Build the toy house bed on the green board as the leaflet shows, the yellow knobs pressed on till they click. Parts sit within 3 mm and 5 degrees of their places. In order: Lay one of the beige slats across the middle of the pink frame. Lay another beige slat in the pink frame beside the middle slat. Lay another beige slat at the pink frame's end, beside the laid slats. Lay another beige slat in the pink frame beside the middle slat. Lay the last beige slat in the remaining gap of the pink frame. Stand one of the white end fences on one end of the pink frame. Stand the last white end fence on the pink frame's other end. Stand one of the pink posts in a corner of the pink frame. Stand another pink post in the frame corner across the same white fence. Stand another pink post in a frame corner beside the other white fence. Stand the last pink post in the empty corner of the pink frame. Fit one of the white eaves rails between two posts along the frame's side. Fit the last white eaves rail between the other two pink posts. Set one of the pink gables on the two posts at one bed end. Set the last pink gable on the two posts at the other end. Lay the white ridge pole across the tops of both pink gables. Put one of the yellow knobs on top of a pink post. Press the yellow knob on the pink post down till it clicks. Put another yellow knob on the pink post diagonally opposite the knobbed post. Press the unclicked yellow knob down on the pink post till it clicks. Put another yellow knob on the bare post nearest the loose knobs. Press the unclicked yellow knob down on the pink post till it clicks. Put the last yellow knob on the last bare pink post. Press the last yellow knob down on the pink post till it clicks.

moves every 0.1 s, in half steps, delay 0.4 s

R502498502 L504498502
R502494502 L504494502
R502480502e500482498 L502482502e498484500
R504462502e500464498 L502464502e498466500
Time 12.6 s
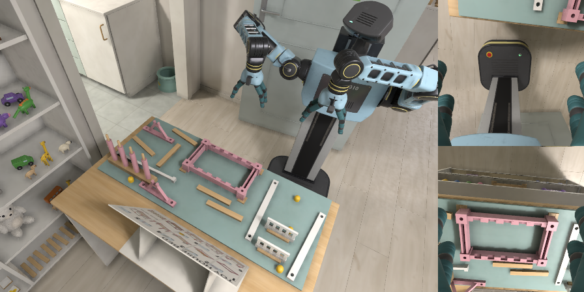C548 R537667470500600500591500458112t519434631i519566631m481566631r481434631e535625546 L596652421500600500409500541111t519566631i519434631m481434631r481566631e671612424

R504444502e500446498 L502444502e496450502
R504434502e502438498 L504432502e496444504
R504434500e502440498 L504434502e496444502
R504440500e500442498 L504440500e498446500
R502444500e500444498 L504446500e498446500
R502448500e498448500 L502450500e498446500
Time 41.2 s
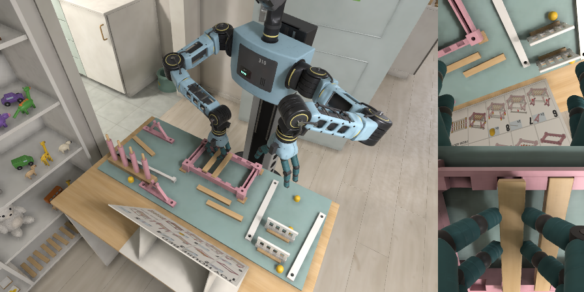C548 R507723441500600499587499450015t519485630i519516630m481516631r481485630e458653500 L550661376500600500559500419111t519566631i519434631m481434631r481566631e619633396

R500504502
R500508502
R500510502
R500508502
hold
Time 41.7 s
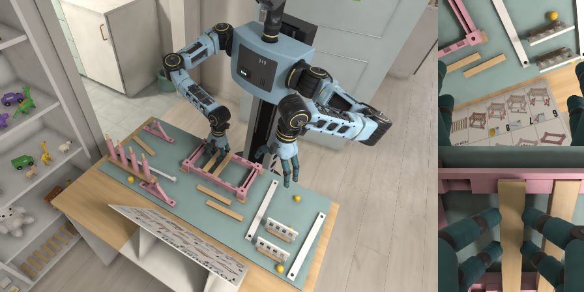C548 R506725441500600498587499450015t519485630i519516630m481516631r481485630e458654500 L550661376500600500559500419111t519566631i519434631m481434631r481566631e619633396

hold
R500500504
Rt500520491m500467480r500532482
hold
hold
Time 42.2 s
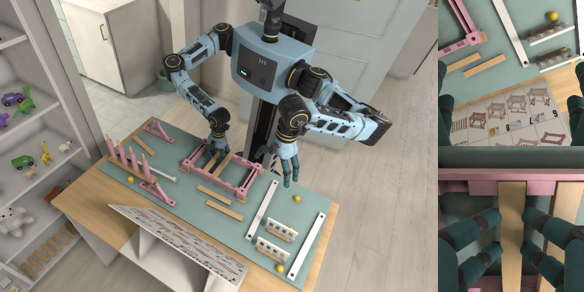C548 R506727441500600498587499450015t519485630i519516630m481516631r481485630e459655500 L550661376500600500559500419111t519566631i519434631m481434631r481566631e619633396

Rt500515493i500474487m500474486r500525487
Rt500505498i500491497m500491497r500509497
Rt500499500i500501500m500501500r500499500
Rt500497500i500503500m500503500r500497500
Rt500497500i500503500m500503500r500497500
Ri500502500
hold
Rt500499500m500502500r500498500
R500494502t500498500i500501500r500498500
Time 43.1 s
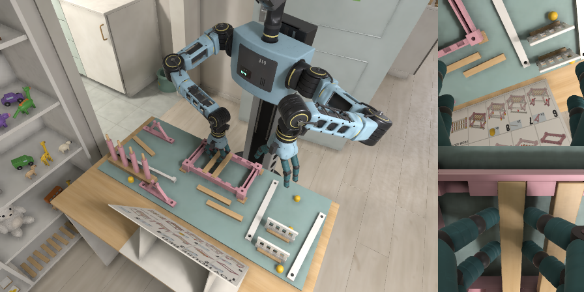C548 R506727441500600498587499450021t519482630i519519631m481519631r481482631e458655500 L550661376500600500559500419111t519566631i519434631m481434631r481566631e619633396

R496472502500502500500
R488446504500508500500t500498501i500501500
R456426512500528500500r500499500e471462525
R421422519500550498500e456458548
R387434525502570498500e449462566
R369450527502584498500 L498498504
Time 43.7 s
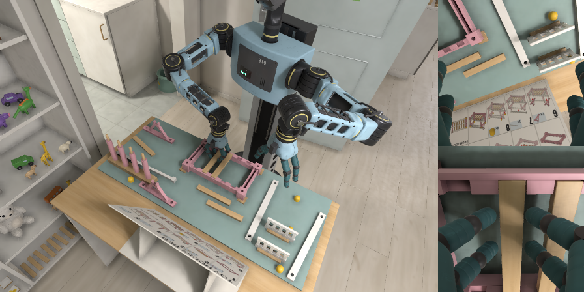C548 R505722442500600498586499448026t519478631i519521631m481521631r481479631e458653500 L550661376500600500559500419111t519566631i519434631m481434631r481566631e619633396

R361468528502590498500
R361480530502592500500
R359490530502592500500
R361494530502590500500
R359500530502590500500
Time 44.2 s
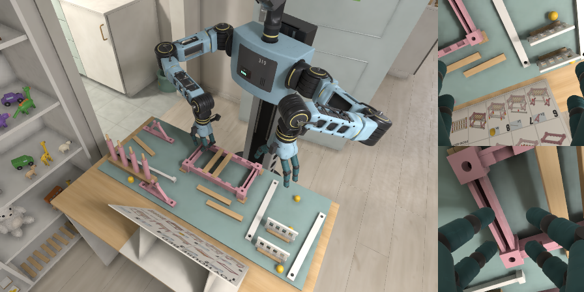C548 R482711446501600498548498412027t519478631i519521631m481522631r481478631e448646513 L550661376500600500559500419111t519566631i519434631m481434631r481566631e619633396

R359504530500590500500e486494549
R359512530500592500500
R359520530500590502500
R365536528500588502500
R375552527502582502500
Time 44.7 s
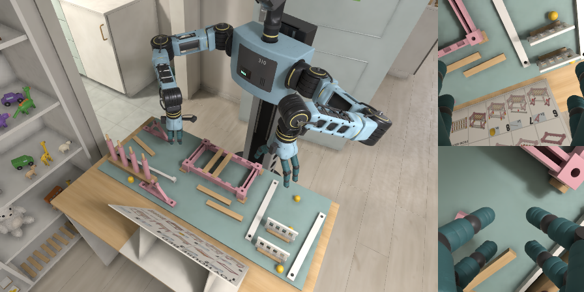C548 R456710450501600499492499400027t519478631i519521631m481522631r481478631e443646526 L550661376500600500559500419111t519566631i519434631m481434631r481566631e619633396

R405566522500562502500
R441570514500538502500
R472552507500518502500
hold
R500510500
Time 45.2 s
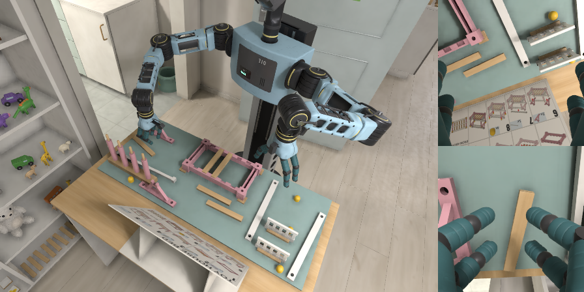C548 R427720456501600500434501425027t519478631i519521631m481522631r481478631e443649529 L550661376500600500559500419111t519566631i519434631m481434631r481566631e619633396

hold
hold
hold
R500520502498500500500t500498500i500503500m500503500r500498500
R500540500
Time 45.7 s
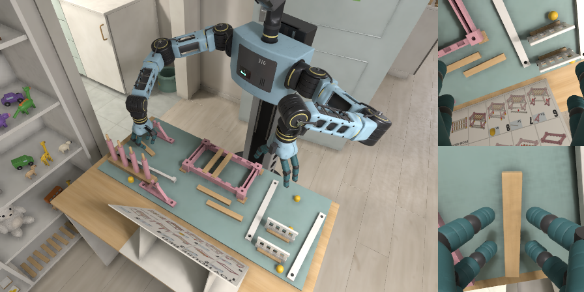C548 R425725456500600500431500428027t519478631i519521631m481522631r481478631e443652528 L550661376500600500559500419111t519566631i519434631m481434631r481566631e619633396

R500550500m500502500
R500544500e507514486
R502532502
R502520502
hold
R500504502
